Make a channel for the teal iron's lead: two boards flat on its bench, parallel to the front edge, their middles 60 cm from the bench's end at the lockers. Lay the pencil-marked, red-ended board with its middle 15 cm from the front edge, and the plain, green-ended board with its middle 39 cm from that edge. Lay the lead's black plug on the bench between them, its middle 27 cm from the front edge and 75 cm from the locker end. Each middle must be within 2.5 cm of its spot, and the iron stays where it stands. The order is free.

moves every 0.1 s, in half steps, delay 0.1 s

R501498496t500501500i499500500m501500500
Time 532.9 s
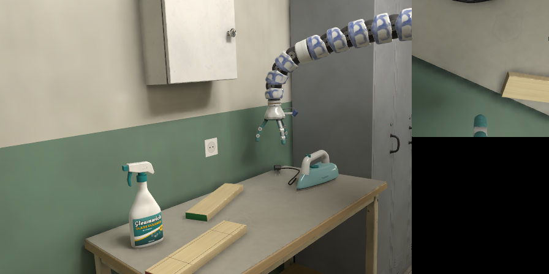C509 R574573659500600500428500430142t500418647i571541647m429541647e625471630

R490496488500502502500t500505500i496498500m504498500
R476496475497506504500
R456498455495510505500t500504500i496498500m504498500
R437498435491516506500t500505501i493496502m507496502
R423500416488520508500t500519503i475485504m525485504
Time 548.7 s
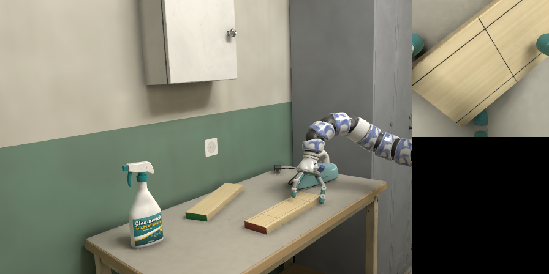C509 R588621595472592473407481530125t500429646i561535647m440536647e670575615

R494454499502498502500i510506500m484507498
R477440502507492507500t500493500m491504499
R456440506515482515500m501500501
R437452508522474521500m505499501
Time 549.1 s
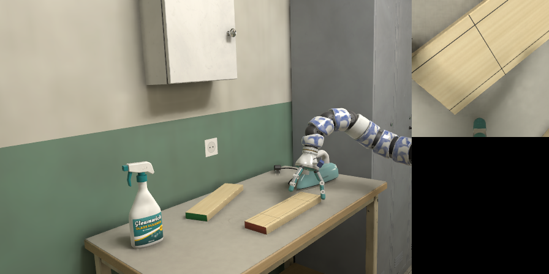C509 R587616596471592473407479529142t500418646i571541646m424543645e669572616

R426460512526470523500m504499501
R422466513528470526500
R420472513530468526500
R422476513532468525500
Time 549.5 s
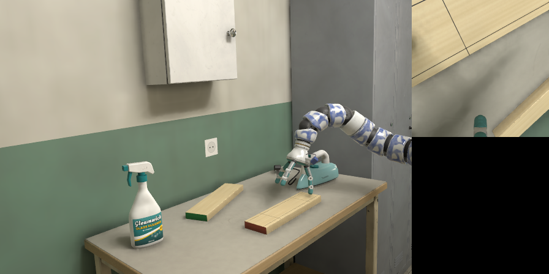C509 R574608598463591481407464509142t500418646i571541647m429541646e662568613

R424478512532468525500
R424480512534470523500
R426480512534470523500
R427480510536470523500
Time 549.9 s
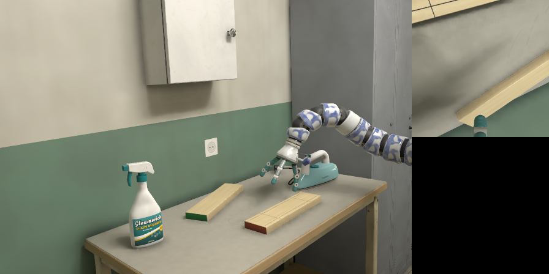C509 R563605601455589488412454489142t500418646i571541647m429541646e656568609

R429482511537470521500
R431484511537470519500
R431484511537472519500
R433484511539472520500
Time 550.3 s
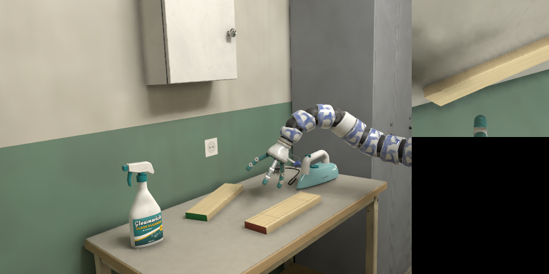C509 R550602604446584497423449463142t500418646i571541647m429541646e650567604

R435484512539472518500
R433484509541472518500
R435486510541474518500
R437488510542474516500
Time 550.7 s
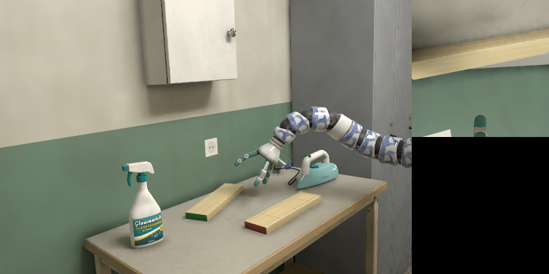C509 R539599606438578504435452441142t500418646i571541647m429541646e645568598

R439488511542474516500
R441488509544476515500
R439486509544476515500
R442488507544476513500
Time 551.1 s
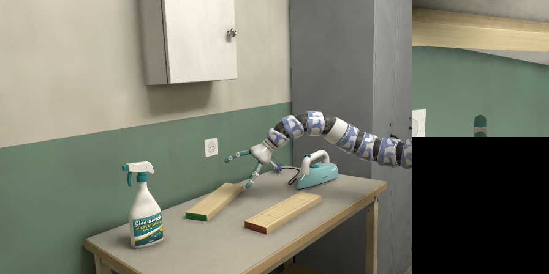C509 R529598608431571512448463423142t500418646i571541647m429541646e640570593

R443490509544478513500
R446492508544478513500
R448492506546480513500
R448492504547480511500
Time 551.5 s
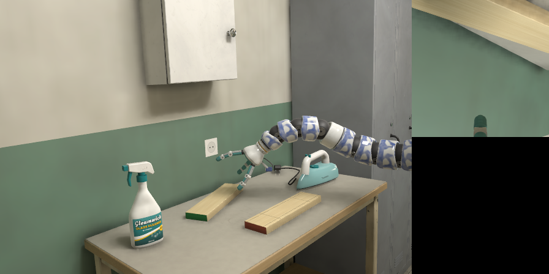C509 R520596610425563519461480410142t500418646i571541647m429541646e636572588

R452494507547482509500
R452494507547482509500
R454494507547484509500
R456494508549484510500
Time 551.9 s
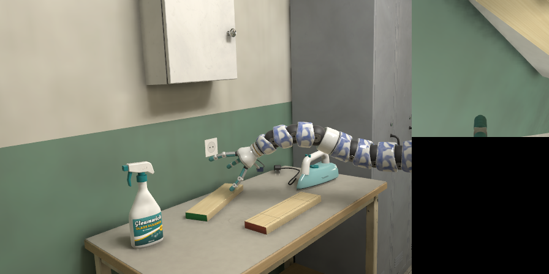C509 R511594612419553525471502404142t500418646i571541647m429541646e631574582

R458498506549486508500
R460498506549486508500
R460496505549488508500
R462498505550488506500
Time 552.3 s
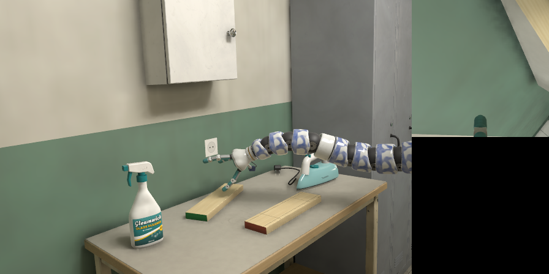C509 R505594613416544530478523405142t500418646i571541647m429541646e628577577

R464496505550490506500
R467496504550490506500
R469496502550492506500
R471498504550492506500
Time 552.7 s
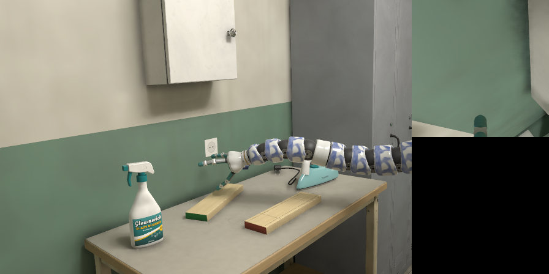C509 R498593615412532535484550415142t500418646i571541647m429541646e624579572

R473498503550494504500e472494458
R477498504550496504500e471484452
R479498502548498503500e468474447
R483496503544498503500e462458446
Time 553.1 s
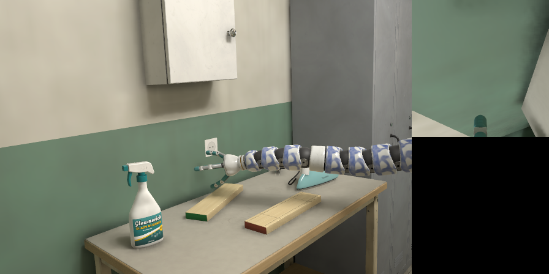C509 R494593616410521539485569429142t500418646i571541647m429541646e620580566

R488500498538498501500e457446447
R491504494533498500500e456436453
R495502493526500501500e461438462
hold
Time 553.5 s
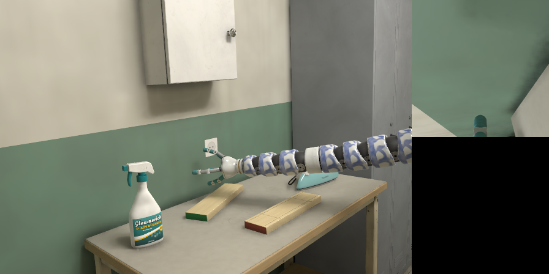C509 R491593617409510541485584447142t500418646i571541647m429541646e615574559

R500498498508502500500
R502498500
hold
hold
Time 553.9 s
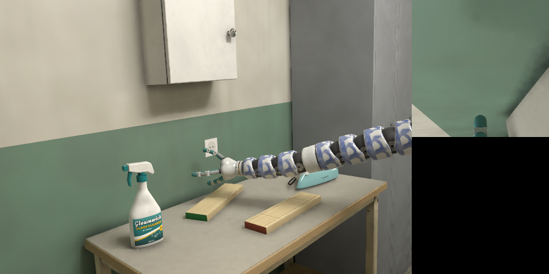C509 R491593616410508542485586452142t500418646i571541647m429541646e611568556

hold
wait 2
R504496501
hold
hold
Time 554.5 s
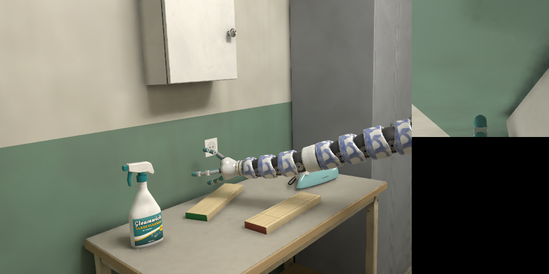C509 R491592616410508542485586452142t500418646i571541647m429541646e611568556

R502498498
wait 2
R500498500510500500500
R498498500518500501500
R498498500518500501500
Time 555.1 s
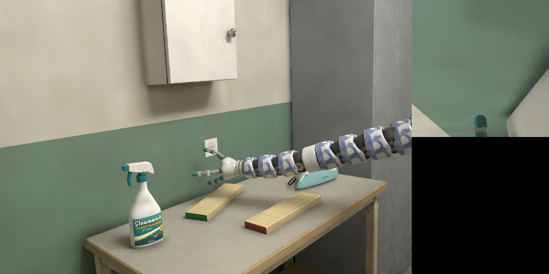C509 R491593617410507542485587453142t500418646i571541647m429541646e611568556

R500502500512500500500
hold
hold
hold
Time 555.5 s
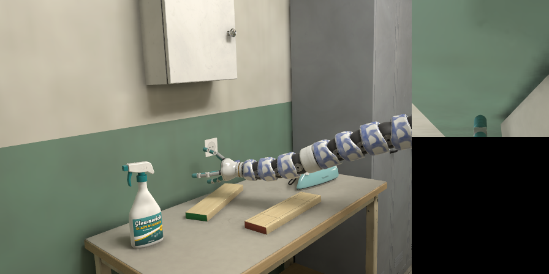C509 R491593617410504543485590460142t500418646i571541647m429541646e609566556

hold
Rt500499499i501501499m499501499
Rt500491496i508504496m492504496
Rt500482488i516509489m484509489
Rt500477484i521512485m479512485
Rt500482485i517510486m483510486
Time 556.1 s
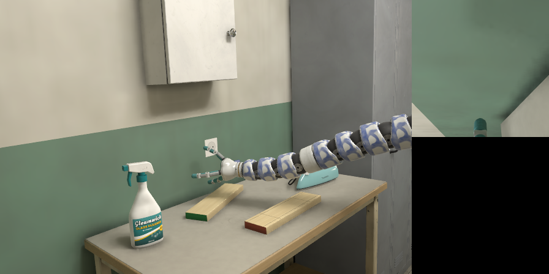C509 R491592617410503543485590460142t500409642i578545643m422545643e609566556

hold
hold
Rm498501498
hold
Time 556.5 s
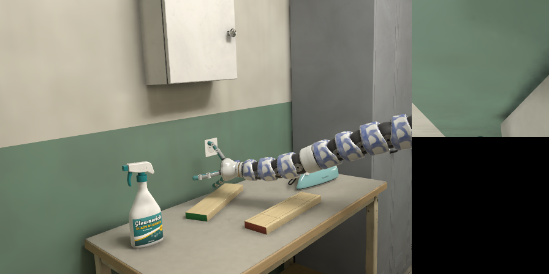C509 R491592617410503543485590460142t500391627i595555629m406554630e609566556

R496502501
R484508507
R473520513
R470530517
R475538513
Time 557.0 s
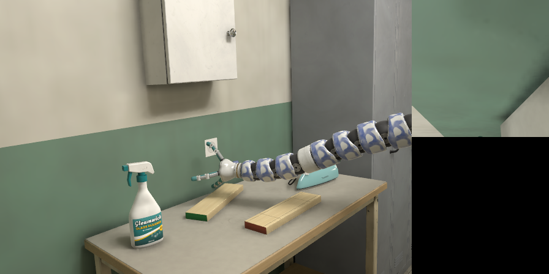C509 R489593617410503543484590460142t500391627i595555629m405554629e607566558

R486540508
R502532502
R517522495e511520496
R528510491499500496500e521510478
